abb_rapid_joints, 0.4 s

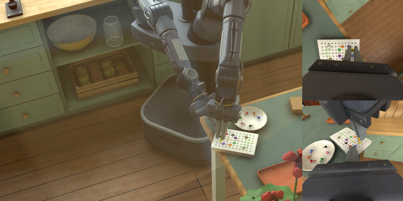R joints -50 98 -12 28 69 12 105, 558 460 809, 42 81 -41, 89 -46 0, 0. L joints 25 43 -2 63 -13 48 -15, 606 488 830, 32 4 -95, 15 -99 1, 8. Torso joints 417. Camera 1577 965 2032, -57 -45 -68, -54 84 -10
T_ROB_R: MoveAbsJ [-49.6,98.0,-12.1,27.9,68.6,12.2,105.3], vmax, fine, tool0;
T_ROB_R: g_MoveTo 0.0;
T_ROB_L: MoveAbsJ [25.2,42.7,-2.0,63.0,-12.5,48.0,-15.1], vmax, fine, tool0;
T_ROB_L: g_MoveTo 8.0;
Set_torso [417.1];

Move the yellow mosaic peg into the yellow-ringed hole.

T_ROB_R: MoveAbsJ [-50.1,99.2,-14.8,28.1,67.5,13.5,109.0], vmax, fine, tool0;
T_ROB_L: MoveAbsJ [25.2,44.0,-2.2,61.7,-12.5,49.1,-15.1], vmax, fine, tool0;
T_ROB_L: g_MoveTo 0.0;
Set_torso [416.1];
